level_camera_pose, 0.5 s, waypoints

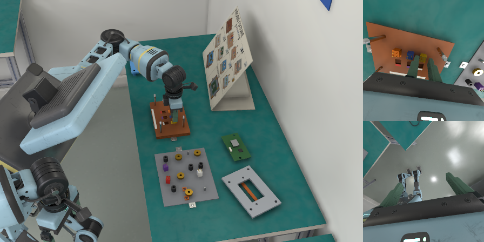R -287 990 620, 0 100 0, -29 0 -96, 110. L -23 1287 1344, 0 100 0, 18 0 -98, 23. Base. Camera 1337, 0 70 72, 100 0 0
R428748405500600500471500404110 L494822586500600500518500402023 B500500500

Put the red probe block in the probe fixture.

L493810568501600500511500401026
